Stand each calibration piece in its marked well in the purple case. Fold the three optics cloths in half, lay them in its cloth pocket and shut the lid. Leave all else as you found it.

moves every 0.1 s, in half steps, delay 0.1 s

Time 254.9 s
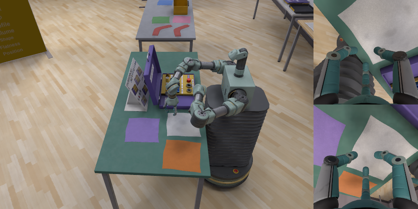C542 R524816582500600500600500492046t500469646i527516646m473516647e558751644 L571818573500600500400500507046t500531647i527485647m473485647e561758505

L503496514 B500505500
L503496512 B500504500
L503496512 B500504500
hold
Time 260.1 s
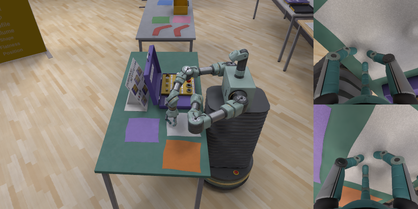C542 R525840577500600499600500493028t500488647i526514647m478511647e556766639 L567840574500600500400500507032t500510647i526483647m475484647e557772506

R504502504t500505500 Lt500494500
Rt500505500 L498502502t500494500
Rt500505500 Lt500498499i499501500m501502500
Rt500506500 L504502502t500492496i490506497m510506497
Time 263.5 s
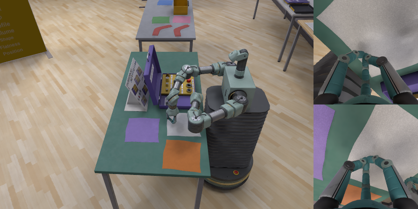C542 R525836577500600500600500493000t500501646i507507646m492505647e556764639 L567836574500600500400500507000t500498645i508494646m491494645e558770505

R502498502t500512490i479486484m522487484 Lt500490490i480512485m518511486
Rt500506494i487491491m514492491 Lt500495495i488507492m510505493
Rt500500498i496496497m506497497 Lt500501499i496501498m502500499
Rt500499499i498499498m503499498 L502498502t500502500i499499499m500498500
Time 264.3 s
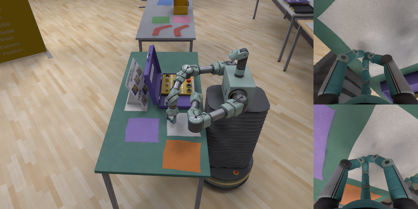C542 R525836577500600500600500493001t500496645i509505646m490504646e556763639 L567836574500600500400500507005t500506645i510493647m488493646e557769506

Re500490494 Lt500500501i498501500m502501500e500490500
Rt500497501i499501501m502501501e500490494 Li497502500m503502500e500488502
Re500490494 Li497502500m503502500e500488502
Re502490494 Lt500499500i497502500m503502500e502486500
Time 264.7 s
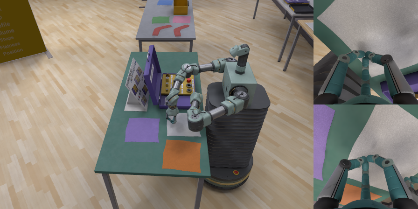C542 R525836577500600500600500493003t500494646i509506647m491505647e555760639 L567836574500600500400500507003t500506646i508494647m490494647e557766506

Ri497498500m503499500e502490494 Li496503500m504503500e502488502
Rt500501500i497498499m503498499e502492494 Lm504503499e502488502
Rt500502498i495496496m506497496e502494494 L502498502t500499499i498502498m502502498e502492500
R502496502t500513491i482489486m519489485e502496496 Lt500496498i494504496m505503497e502492500
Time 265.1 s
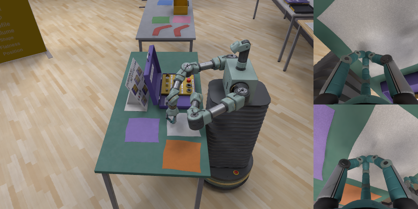C542 R525836577500600500600500493000t500493646i507505647m493505647e556758638 L567836574500600500400500507000t500507647i507496648m492496647e557764506

Rt500509495i488492492m513492491 Lm505503497
Rt500501499i497498498m503498498
Rt500499500i498499499m502499499
Ri498499499 Li495503497
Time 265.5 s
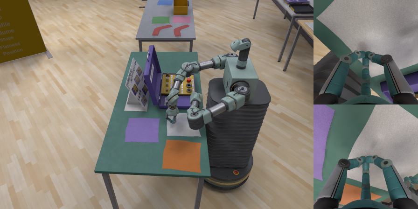C542 R525836577500600500600500493000t500492645i507504646m493504646e556758638 L567837574500600500400500507000t500507646i507496647m493496647e557764506

hold
Rt500502500
hold
Rt500496501i502502500m498502500 L504496502500494500500t500503500i501500499m499500499
R498496504t500475504i520512504m480512504 L506496502500488500500t500523503i520489503m481489503
R496496502500500502500t500461503i533520503m467520503 L510496501500482500500t500540502i535480502m465480502
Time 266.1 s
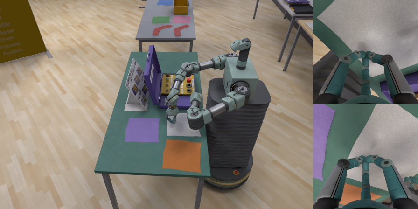C542 R524836577500600500600500493012t500485647i511507647m489507647e556758638 L567836574500600500400500504009t500513647i510494648m489494647e558764506

R494496502t500463500i539522500m461523500 L510496501500480500500t500539500i540477499m463478500
R494496502t500472497m473516497 L510496501500478500500t500529497m473485497
R494496502m485508497 L508498501498478500500i514492497
R494498502i505503498 L508498501498478498500
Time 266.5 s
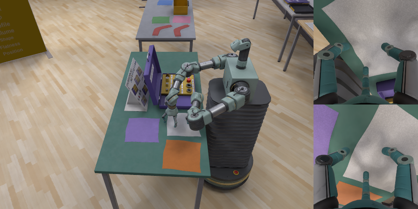C542 R523836577499600500600501493096t500444647i548528648m452529647e556758637 L568836574500600500400500490094t500555647i548472647m453473647e558766506

R494498502t500499499 L508498501500478498500t500502500
R496498502t500501500i500499500m500499500 L510496501500478500500
R496496502500500502500 L510496501500478500500
R496496502 L510496501500480500500
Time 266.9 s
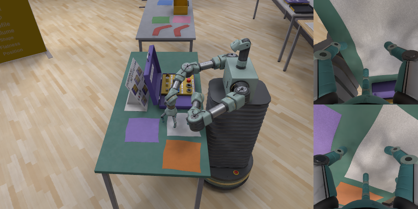C542 R521836577499600500600501493098t500443646i549529647m450529647e556758636 L570836574501600499403501476098t500557647i550471647m450472646e558767506

R494496502 L510498499500480500500
R494496502 L510498499498478500500
R494496502 L508496501498478500500
R494496502 L508496503500478500500
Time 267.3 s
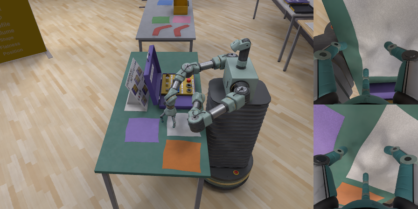C542 R520836577498600500600502493098t500443647i549528647m450528647e556758636 L571836573501600499407501463098t500557647i550471647m450472646e559769506

R494496502500500502500 L508496501500478498500
R496496502 L510498499500478498500
R496496502 L510498499500478500500
R494496502 L510498501500480500500
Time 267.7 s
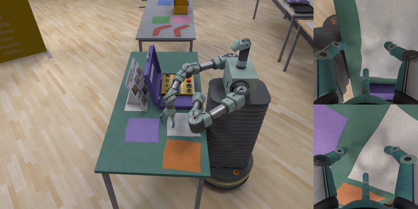C542 R518836577498600500600502493098t500443647i549528647m450528647e556758635 L572836573502600500413502450098t500557647i550471647m450472646e559771505

R494498502 L510498501498480500500
R494498504 L508496501498478500500
R496496504 L508496501500478500500
R496496502500500502500 L508496501500478500500
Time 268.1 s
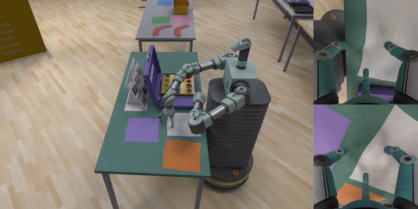C542 R517836577498600500600502493098t500443647i549528647m450528647e557759634 L573836573502600499421501439098t500557647i550471647m450472646e560773505

R496496502 L510498501500480500500
R494496502 L510498501500478498500
R494496502 L510498501500478498500
R496498502 L508496501498478500500
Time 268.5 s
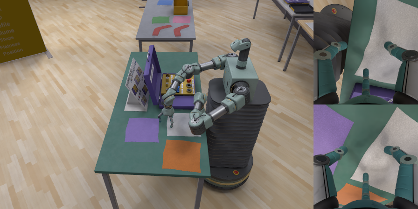C542 R515836577497600500600503493098t500443647i549528647m450528647e557759633 L575836573503600500430502428098t500557647i550471647m450472646e560775505

R496498502 L510496501498480500500
R496498504 L510496501500480500500
R494496502500500502500 L510498501500478500500
R496498502 L508500499500482500500
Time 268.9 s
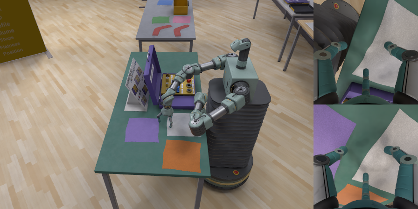C542 R514836577497600500600503493098t500443647i549528647m450528647e557759632 L576836573503600500441502420098t500557647i550471647m450472646e561777505

R500500502 L504502502
R502504504 L502504502
R504506504 L502506502
R502506504 L502506502
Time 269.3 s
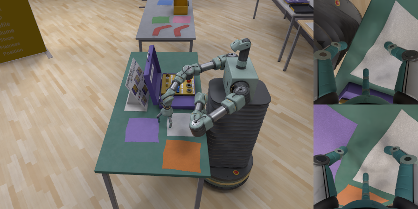C542 R513837577496600500600504493098t500443647i549528647m450528647e557760632 L577837573503600500444502417098t500557647i550471647m450472646e561778505

R502504502 L502506502
R502504502 L502504502
R504504502 L502506502
R504504504
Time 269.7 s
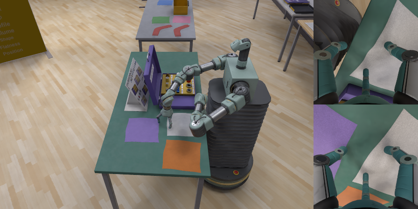C542 R513838577496600500600504493098t500443647i549528647m450528647e558761631 L577838573503600500444502417098t500557647i550471647m450472646e562779505

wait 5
R504496502
hold
hold
hold
R504498502 L502500502
R504500502
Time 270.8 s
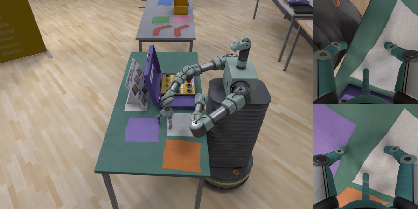C542 R513839577496600500600504493098t500443647i549528647m450528647e558761631 L577839573503600500444502417098t500557647i550471647m450472646e562779505

R504504504 L502502502
R502504504 L502502502
R502504504 L502504502
L502504500
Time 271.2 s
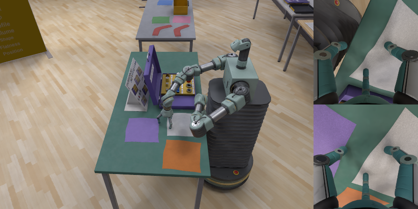C542 R513839577496600500600504493098t500443647i549528647m450529647e558762631 L577839573503600500444502417098t500557647i550471647m450472646e562780505

Rm501500499 L502504500
L502504500
Ri501500500 Lm500500501
hold
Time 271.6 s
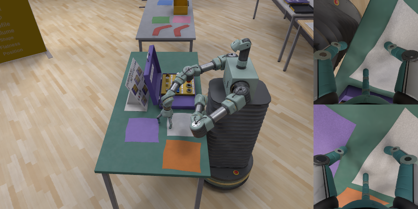C542 R513839577497600501600503493097t500443647i549528647m451529646e558762631 L577840573503600500444502417098t500557647i550471647m450472646e562780505

hold
hold
Rt500504500i496497500m506497501 Lt500496500i496503500m505503501
R504504502t500511500i490494500m511493501 Lt500489500i490506500m511506500
R506504502t500511500i489494500 L500502502i490506500
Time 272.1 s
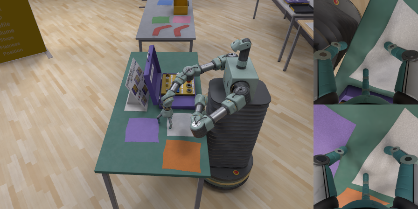C542 R513839577497600501600503493095t500446647i548528646m451528646e558762631 L576840573502600501444502417096t500556647i548473647m451472647e562780504

Rt500509500i489494500m501500500 Lt500490500i490506500m501501500
R504504504t500511500i489495500 L500504502t500505500i490506500m497499500
R504502504t500511500i499501500 L500504500i489506500
R506502502t500512500 L498504500i489506500
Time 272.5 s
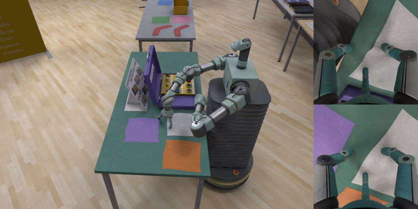C542 R514839578497600500600503493080t500460647i543524647m452526646e558762631 L576840573503600500444502417080t500550647i535480647m455473646e562780505

R506502502t500501500i497499500m504499501 L496502500t500498500i499500500m502502501
R508502501t500507498i485492498m516492499 Lt500483498i487508495m518512498
R508502501t500505500i496499500m505499500 L496504502t500471494i474515486m533521491
R508502503t500504500i491496500m510496500 Lt500465490i466520479m540526483
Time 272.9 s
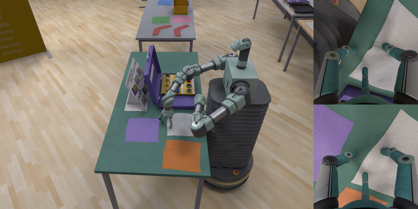C542 R515839577496600500600504493066t500469646i537521646m456523646e557762632 L575840573503600500444502417060t500543646i523486644m463477646e562780504

R506502506t500502501i491495501m501501501 L500500502t500471490i472516483m533520483
R508502505 L498498502t500479493i483510492m520511490
Rt500501500m503501500 L498500502t500489498i488504498m512506497
R506504502t500513495i484492494m520491496 L496502500t500494500i493502501m506503501
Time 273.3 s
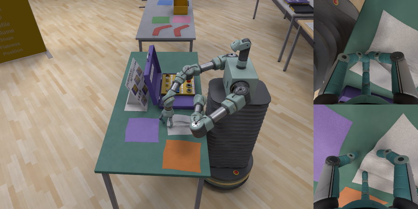C542 R516839578496600500600504493060t500472647i532518647m456523647e557761633 L575840573503600500444502417000t500514640i499502634m494496635e562780505

R506504500t500500499i499500500m505500500 L498504500t500494500i495501503m502502503
R508502499t500497501m508497500 L498504500t500496501i497499504m501502503
Rt500499501i498499500m505498500 L496504502t500489496i490504495m511508494
R506500504t500515495i481489492m520490494 Lt500481490i481510484m522515482
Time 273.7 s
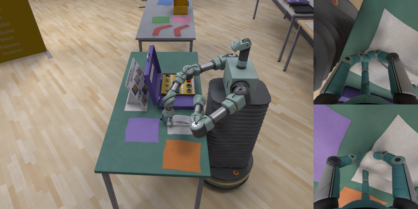C542 R516840577496600500600504493048t500474646i527515646m465519646e557761633 L574841573503600500444502417003t500513643i497502638m491493642e562780504

R506500504t500498501i498499501m503500501 L496504504t500479490i480511484m524516482
R506500504m502500502 L496502504t500486495i487508493m516513490
Rm499501503 Lt500497501i505498509m501506500
Rt500501500i500500501m499500501 L500498502t500512506i533481520m483497509
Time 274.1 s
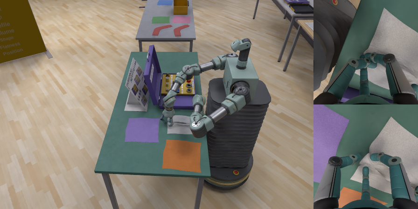C542 R517840577496600500600504493036t500474646i520512645m475515645e557761634 L573841573504600499444502417006t500504641i481511628m504494638e562780505

Rt500499500i504503502m501500502 Lt500523506i535480516m476493508
R502498502i504503501 L502498500t500530505i536480513m474492506
Ri505504501 Lt500531504i532483512m476491504
Ri504503501 Lt500523501i519490505m479494503
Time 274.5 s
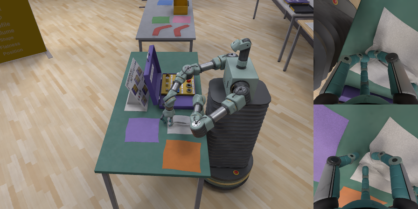C542 R517839577496600500600504493039t500473647i523513646m476513647e557761634 L573840573503600500444502417021t500522644i512493644m485488644e562780504

Ri501501500 Lt500515500i508495502m483495503
Lt500507500i504498501m485496503
L500504502t500500499
Lt500498500i504499501
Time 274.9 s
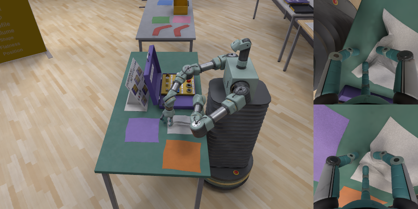C542 R517839577496600500600504493040t500472647i525514646m476513647e557761634 L573840573503600500444502417044t500536644i522487646m477485645e562779504

Lt500496500
Ri499500500m499502500 Lt500494502i505498501m486497504
Lt500494503
Li505498502m486498505
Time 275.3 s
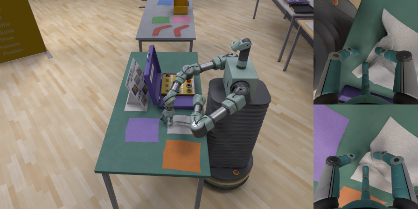C542 R517839577496600500600504493040t500472647i525514646m476514647e557761634 L573840573503600500444502417043t500532645i524486646m476485645e562779504

Lt500495502i501500501
Ri500499500 Lt500495501i499501500
Rt500503500i498498500m502500501 Lt500494500i498501499
R504498502t500505500i496497500m504498500 L500506504
